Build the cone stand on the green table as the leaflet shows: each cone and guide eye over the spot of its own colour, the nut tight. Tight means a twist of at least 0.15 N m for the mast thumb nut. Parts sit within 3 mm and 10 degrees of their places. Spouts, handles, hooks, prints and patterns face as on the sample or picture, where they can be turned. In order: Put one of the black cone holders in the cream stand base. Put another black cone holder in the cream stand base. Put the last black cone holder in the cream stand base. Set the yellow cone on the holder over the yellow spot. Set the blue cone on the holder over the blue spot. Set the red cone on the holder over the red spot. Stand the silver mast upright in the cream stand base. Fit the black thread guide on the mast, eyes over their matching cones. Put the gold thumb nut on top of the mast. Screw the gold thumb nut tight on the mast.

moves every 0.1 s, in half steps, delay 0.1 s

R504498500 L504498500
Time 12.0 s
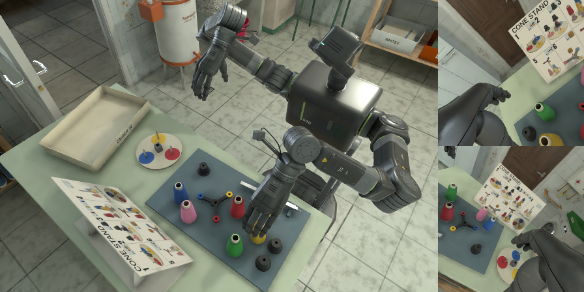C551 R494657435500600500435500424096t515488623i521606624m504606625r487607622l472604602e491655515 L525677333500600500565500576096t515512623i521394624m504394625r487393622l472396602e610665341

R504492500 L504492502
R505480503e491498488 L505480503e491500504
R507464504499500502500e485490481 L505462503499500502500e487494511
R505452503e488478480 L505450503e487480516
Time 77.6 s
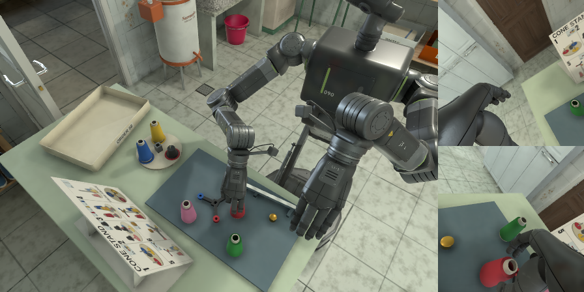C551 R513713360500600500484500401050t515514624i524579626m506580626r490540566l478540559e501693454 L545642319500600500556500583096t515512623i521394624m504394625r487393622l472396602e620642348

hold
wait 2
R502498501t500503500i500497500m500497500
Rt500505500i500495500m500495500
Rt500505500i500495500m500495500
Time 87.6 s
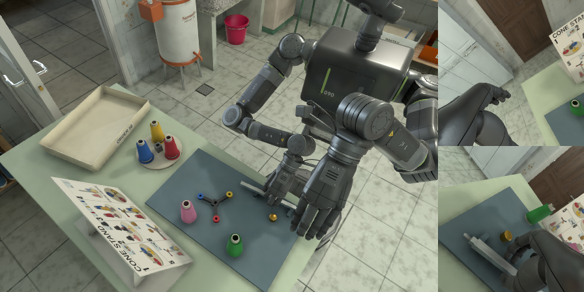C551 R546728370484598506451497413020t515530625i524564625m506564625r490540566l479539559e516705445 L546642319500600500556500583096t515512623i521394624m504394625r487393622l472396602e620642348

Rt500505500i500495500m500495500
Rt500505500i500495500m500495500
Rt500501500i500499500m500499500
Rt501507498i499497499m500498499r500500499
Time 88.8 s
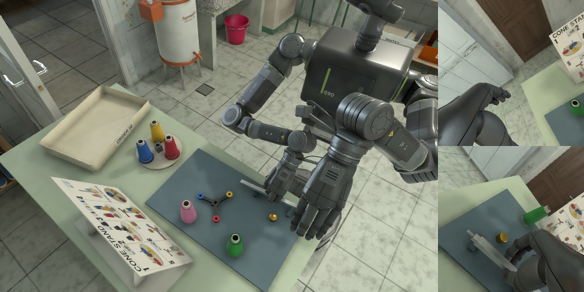C551 R546724370484598506451497413008t515536624i524559625m506559626r490540560l480539555e516704444 L546642319500600500556500583096t515512623i521394624m504394625r487393622l472396602e620642348

R454414521492506487500
R428418533489510480500
R415424541487510476500t502517494m500492496r499501499l500501499
R410430545486510475500
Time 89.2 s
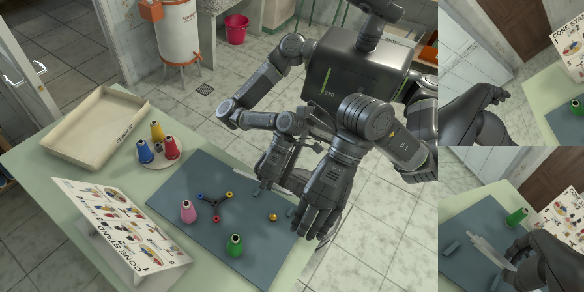C551 R536707374494600501447497415008t515535624i524559625m506559626r491540558l479539553e509699446 L546642319500600500556500583096t515512623i521394624m504394625r487393622l472396602e620642348

R408436545484512474500
R405440546484512474500r500501499l500501499
R403444545484512474500
R403448545484512474500
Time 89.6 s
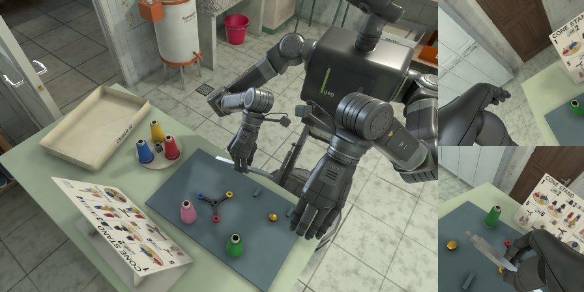C551 R518694383512599489440499420008t515535624i524559625m507559626r490542557l478541552e501696461 L545642319500600500556500583096t515512623i521394624m504394625r487393622l472396602e620642348

R403450545483512471500r500502499l500501499
R402452546483512471500
R401454548483512471500
R402458546482512473500
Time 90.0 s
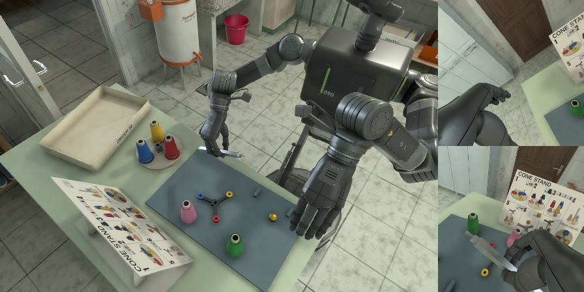C551 R500686390528594478434502425008t515535624i524559625m507559625r490543556l478542551e496694477 L545642319500600500556500583096t515512623i521394624m504394625r487393622l472396602e620642348

R402460546482512473500
R402464546483512471500
R398466548483514471500
R398470548483514471500
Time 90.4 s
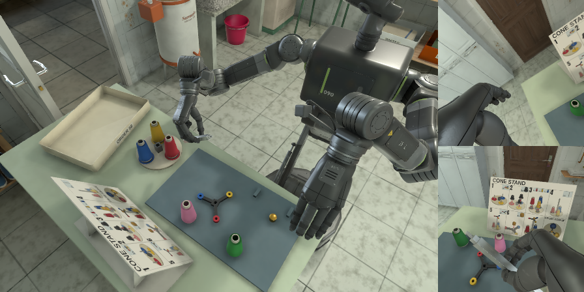C551 R478677400545581463429507430008t515535624i524558625m507559625r490543556l478542550e495692486 L545642319500600500556500583096t515512623i521394624m504394625r487393622l472396602e620642348

R400474550483512471500
R397480550482512470500
R397486550482514470500
R398496548482514470500
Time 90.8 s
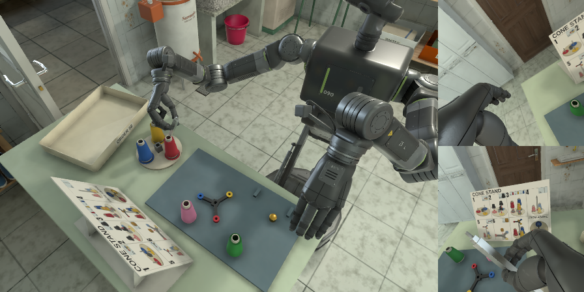C551 R457672409557565449425515435008t515535624i524558625m507559625r490543556l478542550e494689489 L545642319500600500556500583096t515512623i521394624m504394625r487393622l472396602e620642348

R398508548482514470500
R408528545485512473500
R425548538488510479500
R448560525491508484500
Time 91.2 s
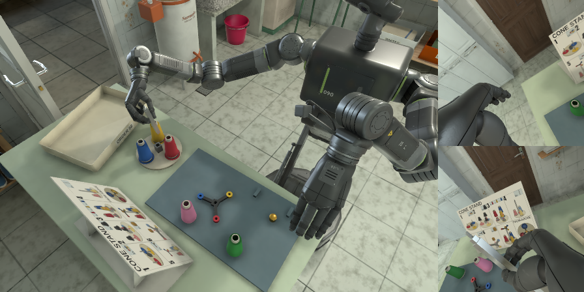C551 R437675418563546438424523439008t515535624i524558625m507559625r490543556l478542550e491684487 L545642319500600500556500583096t515512623i521394624m504394625r487393622l472396602e621642348

R475556512
R495540504500502497500
R504518501
R504502501
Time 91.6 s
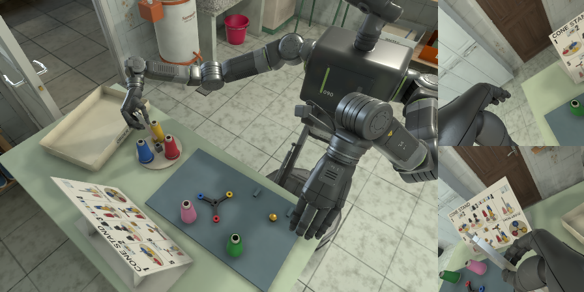C551 R432685421564540434424525441008t515535624i524558625m507559625r490543556l478542550e491684486 L545642319500600500556500583096t515512623i521394624m504394625r487393622l472396602e621642348

hold
hold
Rm499491495
hold
R504496501
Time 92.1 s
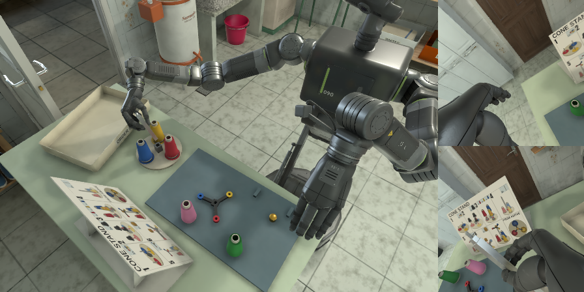C551 R432685421564540434423525441008t515535624i524558625m507559625r490543556l478542550e492685486 L545642319500600500556500583096t515512623i521394624m504394625r487393622l472396602e621642348

R506496499
hold
hold
R504496501
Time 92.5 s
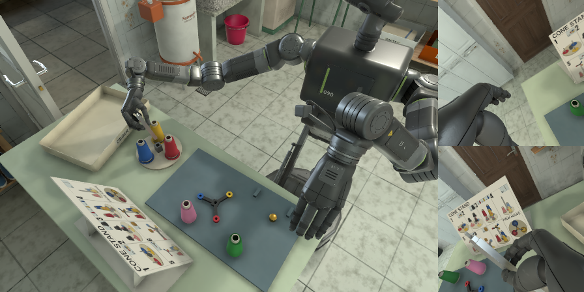C551 R432685420564540434423525441008t515535624i524558625m507558625r490543556l478542550e492685486 L545642319500600500556500583096t515512623i521394624m504394625r487393622l472396602e621642348

hold
R504498501
R506512502502502501500
R507528500503504502500
R508538499503506502500
R508536499
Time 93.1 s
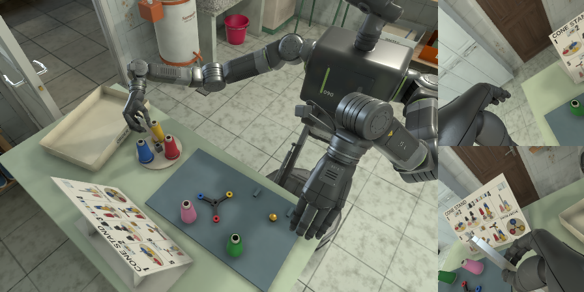C551 R432689420562542434422525443008t515535624i524558625m507558625r490543556l478542550e493687487 L545642319500600500556500583096t515512623i521394624m504394625r487393622l472396602e621642348

R507526500502502501500
R504516501499502502500
R504506501492502501500
R504502501482500502500
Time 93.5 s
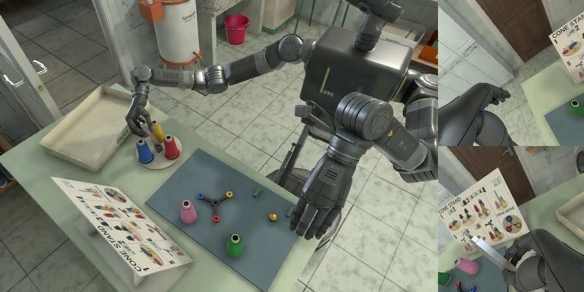C551 R433695420561542433421525444008t515535624i524558625m507558625r490543556l478542550e495691488 L545642319500600500556500583096t515512623i521394624m504394625r487393622l472396602e621642348

R503498502478500504500
R504498505476500503500
R504496515473500503500
R505496528472500502500t502517494m499493497
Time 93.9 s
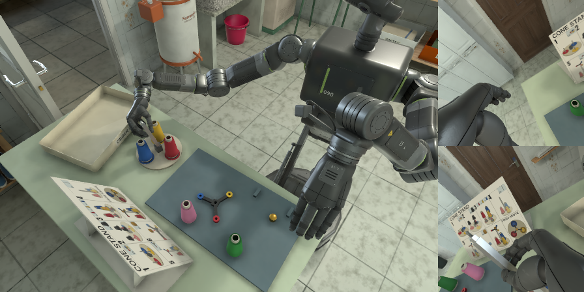C551 R433695421560533427420514441008t516535625i524559626m507558624r490543556l478542550e497695488 L545642319500600500556500583096t515512623i521394624m504394625r487393622l472396602e621642348

R508498535474500502500
R508498537479500502500
R508502537482498502500
R506506536484498501500
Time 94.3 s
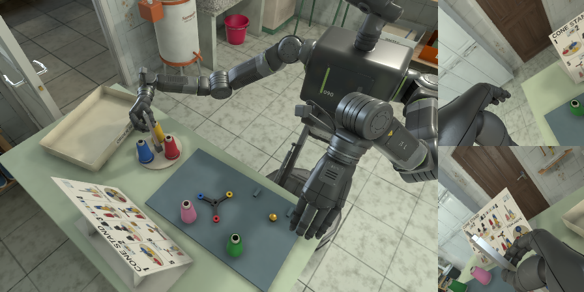C551 R433694426559522423420504440008t516535625i524559626m506558624r490543556l478542550e500699490 L545642319500600500556500583096t515512623i521394624m504394625r487393622l472396602e621642348

R506504523490500500500
hold
R504496501
hold
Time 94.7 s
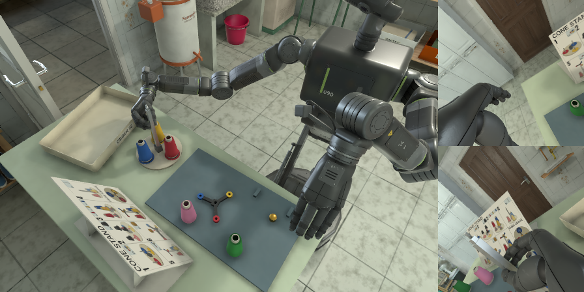C551 R434696431559516421420499440008t515535624i524559625m506559625r490543556l478542550e501701491 L545642319500600500556500583096t515512623i521394624m504394625r487393622l472396602e621642348

hold
R504508501
R503520500
R503528500
R502522501
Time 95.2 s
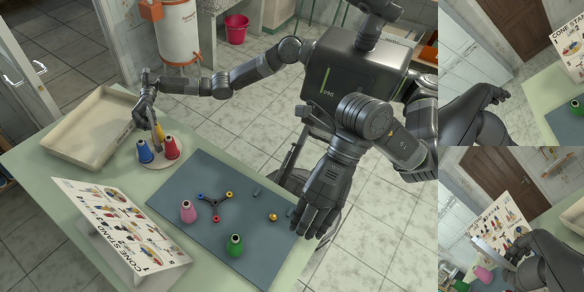C551 R434698431560516421420499440008t515535624i524559625m506559625r490543556l478542550e501701491 L545642319500600500556500583096t515512623i521394624m504394625r487393622l472396602e621642348

R504512501502500501500
R504502501
hold
hold
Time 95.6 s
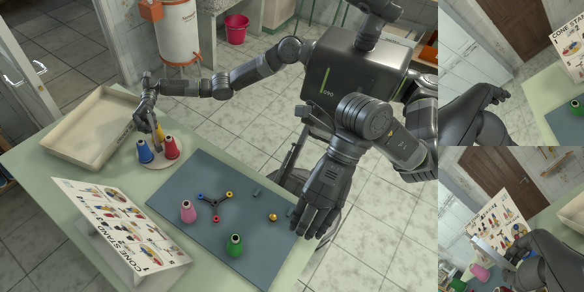C551 R434701431559517421420500440008t515535624i524559625m506559625r490543556l478542550e502701490 L545642319500600500556500583096t515512623i521394624m504394625r487393622l472396602e621642348

Rt501509498i499496499m500496499
Rt500499500i500499500m500499500
Ri500501500m500501500
R499496504t500499500i500502500m500502500
R487490522t500499500i500503500m500502500
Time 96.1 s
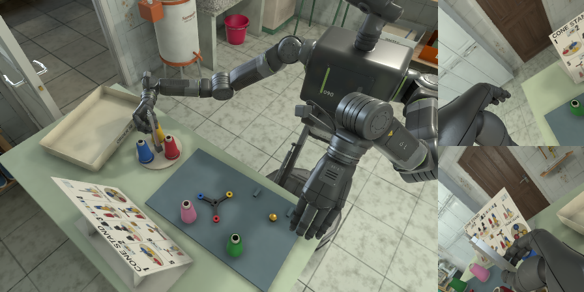C551 R434701431559517421420500440011t515533625i524559626m506559625r490543556l478542550e502701491 L545642319500600500556500583096t515512623i521394624m504394625r487393622l472396602e621642348

R474476541t500498500i500503500m500503500
R470446547t500493500i500506500m500507500r500498504l500499503
R475418539m500505500
R490394518502500501500r500498507l501498506
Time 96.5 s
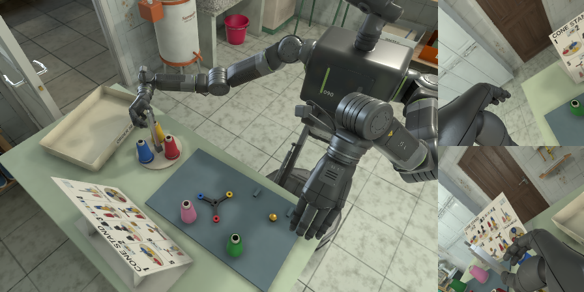C551 R429697437559517421420500440018t515530625i524564626m506564625r490543556l478542551e497694492 L545642319500600500556500583096t515512623i521394624m504394625r487393622l472396602e621642348

R507386497506502502500r500500504l501499503
R528390473514504505500r500500504l501498503
R544402455521508508500l501499503
R558430438529510511500r500500502
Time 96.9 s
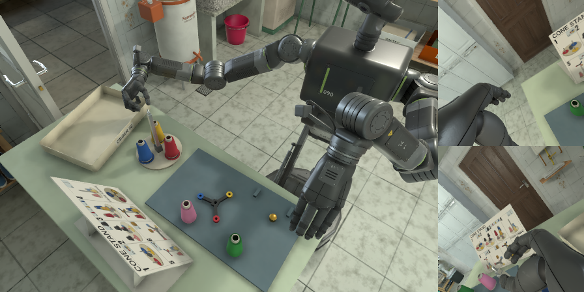C551 R429676438558521422420501441026t515526625i524567626m506567625r490541563l479539556e495690494 L545642319500600500556500583096t515512623i521394624m504394625r487393622l472396602e621642348

R564456430532512513500t500501500r500500502
R569482426534514514500r500499501l500500501
R568496423534514514500r500499501
R568510423535514512500
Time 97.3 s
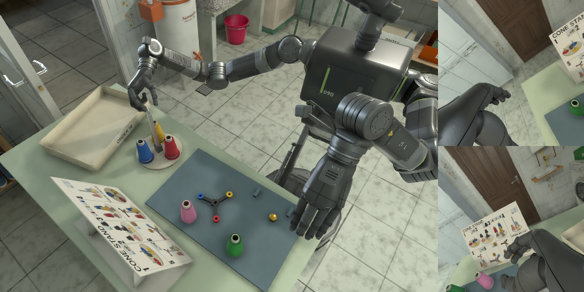C551 R440667424549543424415506448025t515527625i524567626m506567625r490541565l479539559e497692496 L545642319500600500556500583096t515512623i521394624m504394625r487393622l472396602e621642348

R567516425535512512500
R569526426535512512500
R568530423534512514500
R568538423534514514500
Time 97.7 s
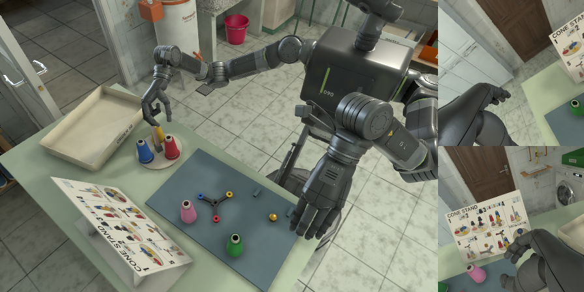C551 R453672409538565434410510459025t515527625i524567626m506567625r490540566l479539559e496691496 L545642319500600500556500583096t515512623i521394624m504394625r487393622l472396602e620642348

R568542423534514514500
R568548423535514512500
R568552420535512512500
R568556420535512512500
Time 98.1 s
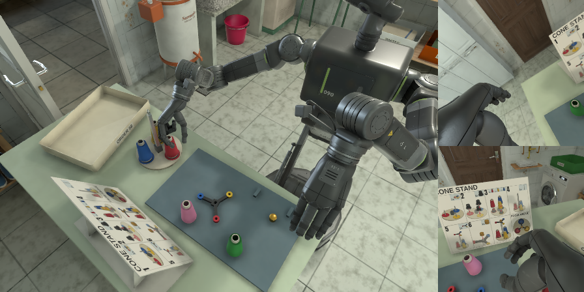C551 R465682394525582449405510470025t515527625i524567626m506567625r490540566l479539559e494689486 L545642319500600500556500583096t515512623i521394624m504394625r487393622l472396602e620642348

R565560424535512512500
R566562426534512514500
R566568426534512514500
R562572429532512513500
